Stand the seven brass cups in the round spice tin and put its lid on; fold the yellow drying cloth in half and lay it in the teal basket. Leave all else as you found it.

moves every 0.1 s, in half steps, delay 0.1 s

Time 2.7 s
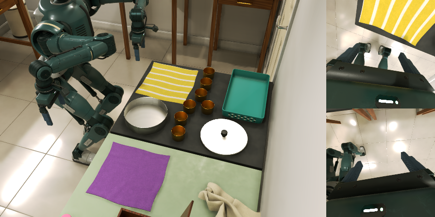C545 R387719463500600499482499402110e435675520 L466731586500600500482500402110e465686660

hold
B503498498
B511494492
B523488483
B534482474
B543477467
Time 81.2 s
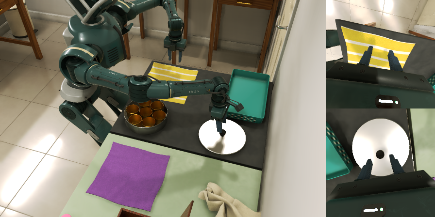C545 R556748464513599494457500410050e475685460 L511746590500600501594500466045e497691663

R506544497
R506538499
R504524498
hold
hold
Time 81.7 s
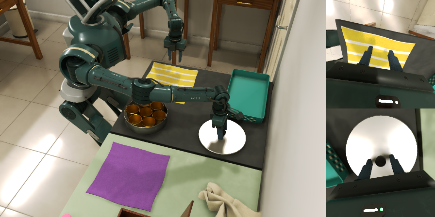C545 R558758463513599494457500410050e477690463 L511746590500600501594500466045e497691663

R500498500500500500460
R500498500500500500460
R500500500500500500460
R500500500500500500463
hold
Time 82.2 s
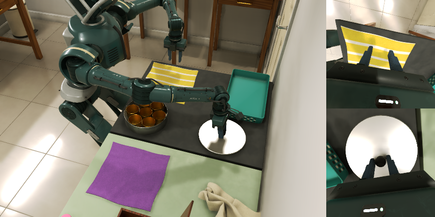C545 R558758463514599494457500410029e477690463 L511746590500600501594500466045e497691663

hold
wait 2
R496470500500508500500
R488438503500516500500
R471416510500526500500
R452418516500532500500e467438461
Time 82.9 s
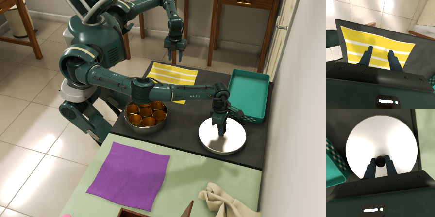C545 R557752463513599493452500412027e476687461 L511746590500600501594500466045e497691663

R438440519500536500500e460442456
R428466524500538500500
R419490527502538500500
R413498531502538500500
R411502530502538500500
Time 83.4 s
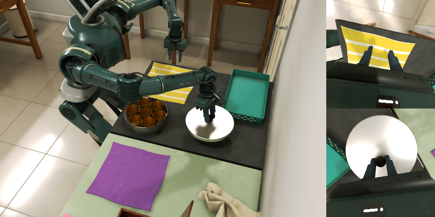C545 R541739469511599489427500432027e466675450 L511746590500600501594500466045e497691663

R411502532500538500500e460480470
R409504532500538500500e464480475
R409502532502538500500e466484477
R409502530502538502500e468488479
R407502532502540502500e470490481
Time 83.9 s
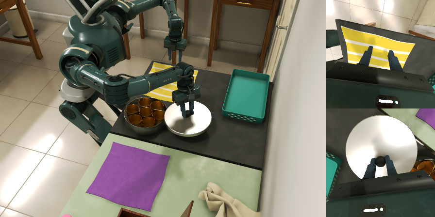C545 R518739477507599486408501460027e456670442 L511746590500600501594500466045e497690663

R409502532502540500500e471492483
R411504532502538500500e475494486
R409504532500538500500e479492490
R407504534500538502500e481492490
R407504534502538502500e483494492
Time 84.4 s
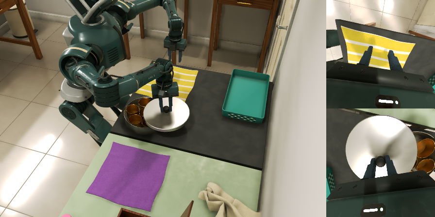C545 R493740487501599485400501498027e447667437 L511746590500600501594500466045e497691663

R413508531502536500500
R429508526500530500500
R448508522500520502500e498446520
R469506511500514502500e495418532
R484502503500508500500e494436528
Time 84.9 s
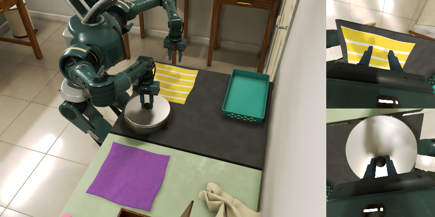C545 R475742493497599485402500522027e446664438 L511746589500600501594500466045e497691663

Re495474512
hold
hold
hold
R502504502e505488510
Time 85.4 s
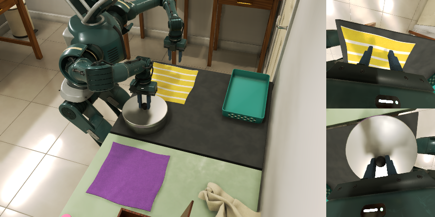C545 R473742494496599486403500526027e445655442 L511746590500600501594500466045e497691663

R504510502e509480517
R504514502e510476523
R500516500e510474525
R500516500e510472527
R500516498e509470531
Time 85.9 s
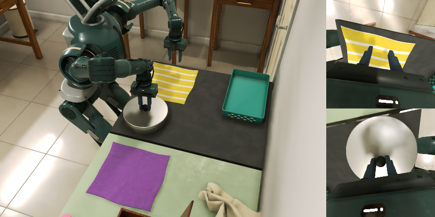C545 R474746494496599486403500526027e447651446 L511746590500600501594500466045e497691663

R500516498e509470533
R498516498e511474533
Re510484523
hold
hold
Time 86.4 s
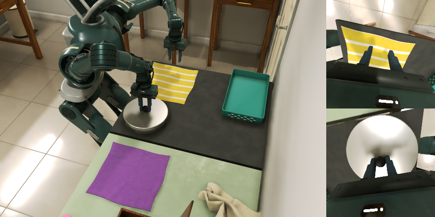C545 R474747495497599485403501526027e449643453 L511746590500600501594500466045e497690663

hold
R498510498500500502519
R498506498e501514490
hold
R500494500
R502470502e481498484
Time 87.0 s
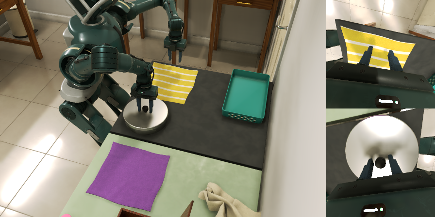C545 R474748494496599485403500526046e449645452 L511746590500600501594500466045e497691663

R503448506
R513446533504502498500
R526458565508504499500
R535480587508506499500e544472566
R538496596510506497500e550456599
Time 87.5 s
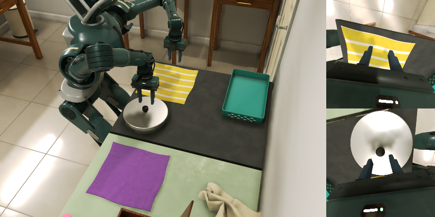C545 R476738501497599488404500527046e447642453 L511746590500600501594500466045e497691663

R539504600510506497500e544454612
R540506598512506497500e537468606
R538520592512506497500e535484601
R533534581510506497500e536496593
R522546550506504497500e532506575
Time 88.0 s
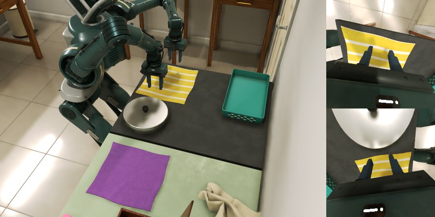C545 R487739526499600497405500532046e458634480 L511746590500600501594500466045e497691663

R508546521e522508550
R502532502e510504529
Re500498518
R500502500
R500500500
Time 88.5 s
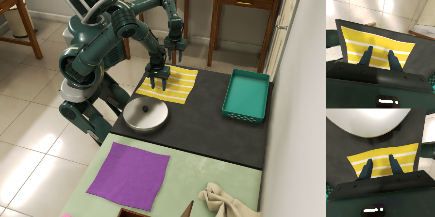C545 R489747533500600500406500534046e463635493 L511746590500600501594500466045e497691663

hold
hold
hold
R500500500500470502500
R500500500500438502500
R502500502500410500500e513522463
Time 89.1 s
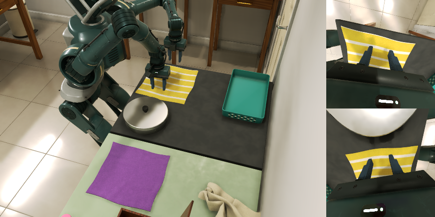C545 R489747533500600500402500521046e463635492 L511746590500600501594500466045e497691663

R500500502500394500500
R500500502500388502500e516530459
R500500500500386502500
R502500500498386500500
R500500500498386500500e513530469
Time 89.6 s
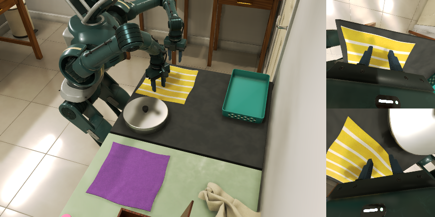C545 R489747533500600500426500432046e467643481 L511746590500600501594500466045e497691663

R500500500498386502500
R500500500500388502500
R502500502500386502500e508528477
R500500502498386500500
R500500500498386500500
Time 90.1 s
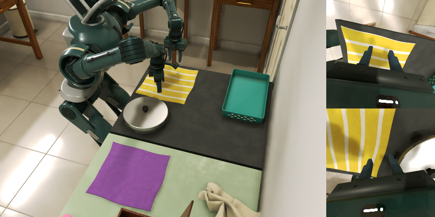C545 R490747533500600500520500402046e470651473 L511746590500600501594500466045e497691663

R500500500498386502500e508526481
R500500500500396502500
R500500502500406500500
R500500500500438500500e503510494
R500500500498468500500
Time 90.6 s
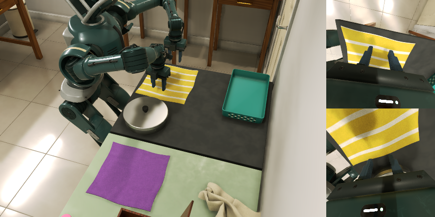C545 R489747533500600501590500456046e472658469 L511746590500600501594500466045e497691663

R500500500498488500500
R500500500500496500500
R500500500
hold
hold
R500526500500498500500 L498528502
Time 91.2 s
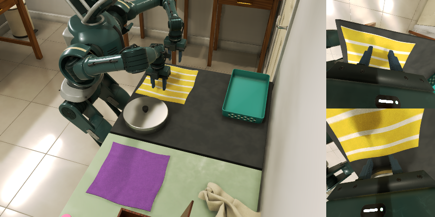C545 R489747533500600500593500464046e472658469 L511746590500600501594500466045e497690663

R500552502500496500500 L496554504
R500564502 L495568506
R500556502500498500500 L498560504
R500542500 L498544502
R502524500e507510509 L498526500
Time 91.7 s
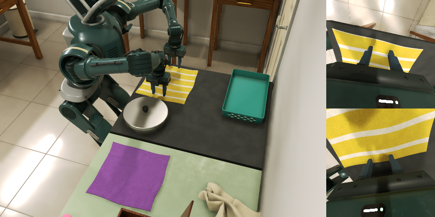C545 R489759533500600500594500466046e476664471 L511758590500600501594501466045e496695663

R502510500e501500506 L498512500
hold
hold
hold
R500506500500500500490 L500506500500500500490
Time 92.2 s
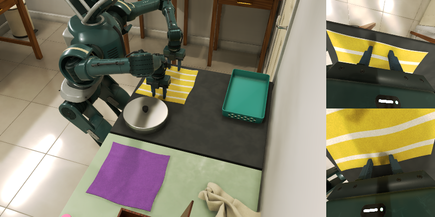C545 R489762533500600500594500466046e477665472 L510762590500600501594500466045e496697663

R500508500500500500490 L500508500500500500490
R502508500500500498490 L500508500500500502490
R506508499500500498490 L502508500500500502490
R506508499500500498490 L502508502500500502490
R506508497500500498490 L500508502500500500490
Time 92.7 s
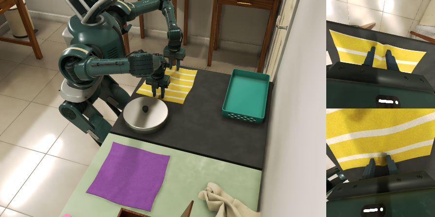C545 R489762533499600500594501466029e477666472 L511762590500600501594500466028e496697663

R504508496500500498490 L498510502500500500490
R504508496498500498490 L498508502500500502490
R504508496498500500490 L500508500500500502491
R504508496498500500494 L502510500500500502495
R504508496500500498494
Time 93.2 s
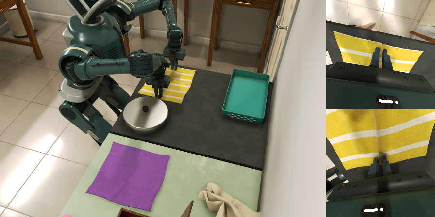C545 R489762533499600500594501466012e477666472 L510762590500600500594500466009e496697663

hold
R500508498
hold
R500502498 L498504502
R500474498 L498474502
R500440498 L498440502e500468502
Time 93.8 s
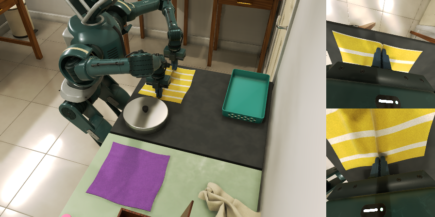C545 R490762533500600500594500466003e477666472 L511762590500600500594500466003e496697663

R500414500 L498414500e500460504
R498410500 L498410500
R500410500 L500410500
R502412500e471456491 L502410498
R508412497498502500500 L508410495502500500500
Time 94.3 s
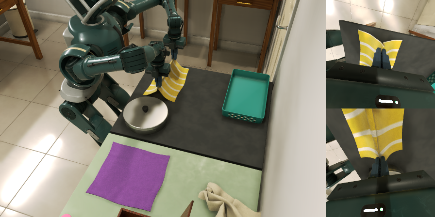C545 R490742533500600501594500466003e470656467 L510742590500600500594500466003e496689664

R517414493 L517414491500500498500
R535426487497500494500 L535426485499500492500
R558438481493500485500 L556438479495500484500
R581460473490500475500e487480507 L579458471492500475500
R597476466489498469500e493486509 L595478464488500471500
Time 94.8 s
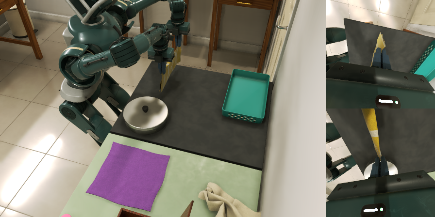C545 R497721530505600498594494466003e464648466 L517721587506600499594494466003e499681660

R608490463489498467500e501496508 L606490461487500469500
R612494462489500467500e509502509 L610498459487500467500
R610498461489500469500e513506511 L610500459489500467500
R610498463489498469500e513508511 L610500459489498467500
R612498464489498467500e515512513 L610500459487498467500
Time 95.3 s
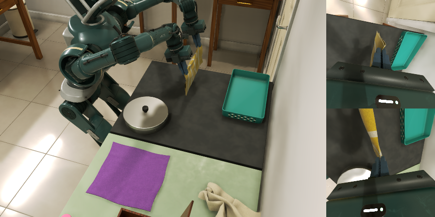C545 R523718521532594489589466468003e465647468 L544717578532594489589467468003e503681653

R610498463489500467500e519514514 L608500459487500467500e517508471
R610496463489500467500e521518514 L608498459489500467500e517508469
R610496463491498467500e523520516 L608498459489500467500e517512465
R610498463491498467500e525524518 L608500459489500467500e517518463
R608498463491498469500e526528520 L606498461487500469500e518520459
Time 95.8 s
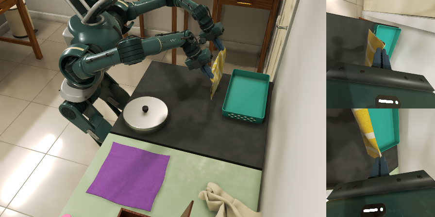C545 R552717511557580480575440474003e470651472 L572717568556580481576440473003e508683644

R601500467490498471500 L600500463488500471500e518520457
R595502470490500473500 L595502466490500473500e516520455
R593502474492500475500e530554519 L591506466492502475500e516520451
R593506474494498477500e533568515 L591508468492502477500e515522445
R591506470494498477500 L589508468492500477500
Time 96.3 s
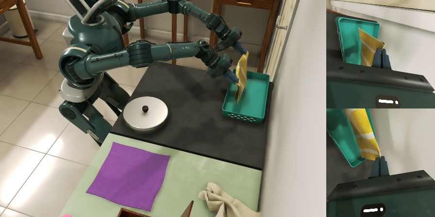C545 R578717502574562474558421480003e477661478 L598717559574563475559422479003e513688632

R587508473494500477500 L587506467492500477500
R576506477494500481500 L575508472494500479500
R560506483495498486500 L558504479493500483500
R535502491 L533502487
R514502499500500496500 L515502493
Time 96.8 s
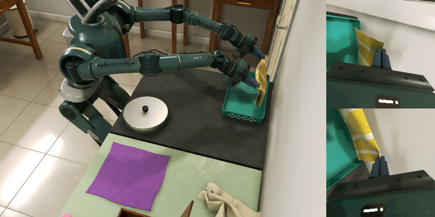C545 R599718494583547471545412485003e484676485 L618718551583548471545412484003e515693616

R504500502500500498500 L504502498500500498500
R502502502
hold
R500502500500500498500
hold
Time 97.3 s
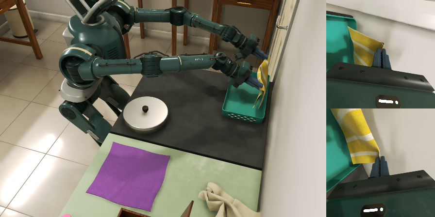C545 R601718494584546471543411485003e485678487 L620718551584546471543411484003e516694614

hold
hold
hold
hold
hold
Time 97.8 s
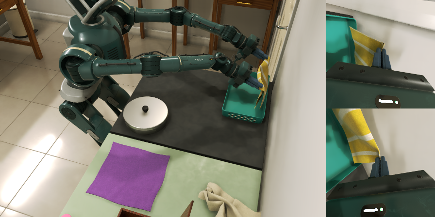C545 R600718494584545471543411485003e485678487 L620718551584546471543411484003e516694614

hold
hold
hold
hold
hold
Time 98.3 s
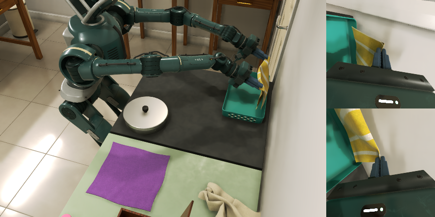C545 R600718494584545471543411485003e485678487 L620718551584546471543411484003e516694614

hold
hold
hold
hold
hold
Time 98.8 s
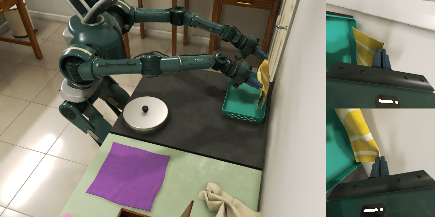C545 R600718494584545471543411485003e485678487 L620718551584546471543411484003e516694614

hold
hold
hold
hold
hold
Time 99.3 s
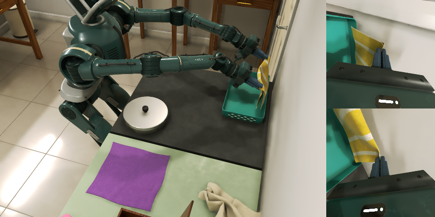C545 R600718494584545471543411485003e485678487 L620718551584546471543411484003e516694614

hold
hold
hold
hold
hold
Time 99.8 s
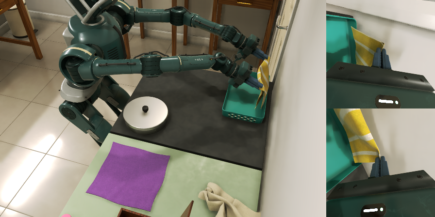C545 R600718494584545471543411485003e485678487 L620718551584546471543411484003e516694614

R488506505500496500500 L481506508500496500500
R477514510500494500500e493494469 L467514515500494500500e496502542
R481528508 L471530513e499506534
R496542504500498500500 L490542503
R506554499 L502554498
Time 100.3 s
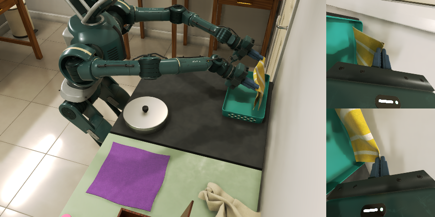C545 R597722495585545473543411486003e484677483 L615722553585546473543411486003e515695620

R504554498500500502500 L504554498
R492554503501500506500 L492554503501500506500
R477554508505500512500 L477554508503498512500
R463554511505500516500 L465552513505498516500
R457550512505500516500 L457552514507500517500e498506524
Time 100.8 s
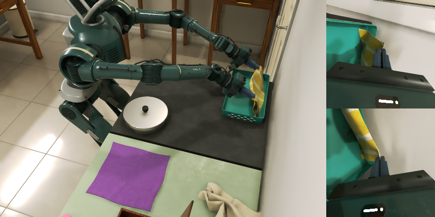C545 R595737496582551474548414485003e485684483 L613736554582551475548414485003e515701620

R455548514506500519500 L454550516506500519500e496502528
R453546514506500519500 L452546516506500519500e496502526
R451546514506500521500 L452546516506500521500e496506522
R453542514506500521500 L455542514506500519500e494504522
R459536512504500518500 L459536514506500519500e497504516
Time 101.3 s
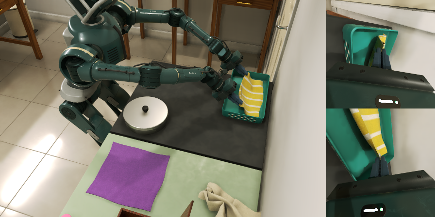C545 R583749500573565478562424481003e483684478 L601749557573565478562424480003e513702626

R467528509505500514514 L465528511505500516514e497498514
R479516506503500510500 L479514506503500510500
R490504501 L492504503
R496496500 L496498500
L496498500
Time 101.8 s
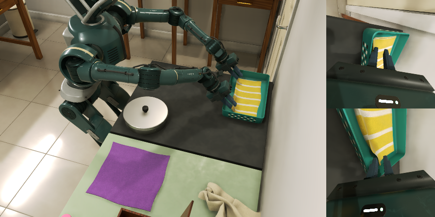C545 R576753502566572479569430479017e483684476 L595753560567572480568430478016e513702629

R498498502
hold
R500500500
hold
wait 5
R492484503 L492486501
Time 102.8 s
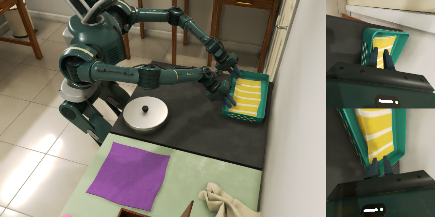C545 R576753502566572479569430479017e482683475 L594753560566572480568431478017e513702629

R484470505500500500503e493470491 L484470505500500500503
R479460506 L479460508
R477462506500500500508 L479460508500500500506
R475452506 L477452506
R471440506500500500508 L473438510500500500507
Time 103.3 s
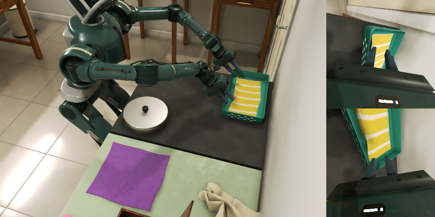C545 R571744503567572480568430478025e480676472 L589744561566572480568431478026e512699635

R467430511 L467428511e494466528
R461428513500500502521 L461430515502500504522e494460526
R451434514503500514500e489470491 L450434516505500514500e494456520
R438442515506502527535e477454490 L440442517508500525535e495458514
R432448518509500533500e476450494 L434444520509500531500
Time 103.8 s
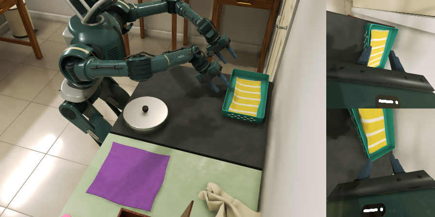C545 R561728507562576481573435477055e475666468 L579727564562576481573435477055e510691640

R430448520509500533529 L432448522511500533529
R438460519510500529500 L440458519510500529500
R453468514506500523500 L455468514508500523500
R475484508503500512500 L475484508505500512500
L492494503
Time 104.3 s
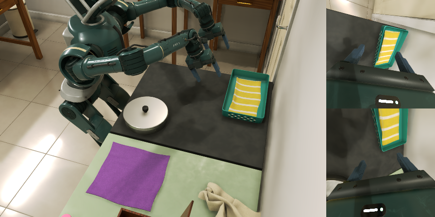C545 R546716511543590487586455474089e471657466 L564716569543590487585456473088e509682642

hold
hold
hold
hold
hold
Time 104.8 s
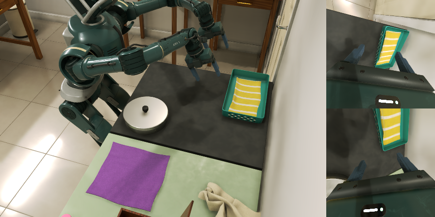C545 R546716511542590487586456474089e470657466 L564716569542590488586456473088e509682642

hold
hold
hold
hold
hold
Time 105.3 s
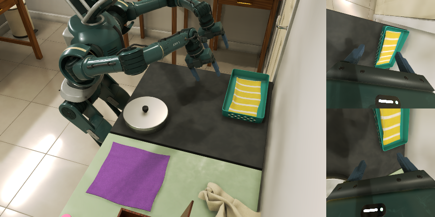C545 R546716511542590487586456474089e470657466 L564716569542590488586456473088e509682642

done
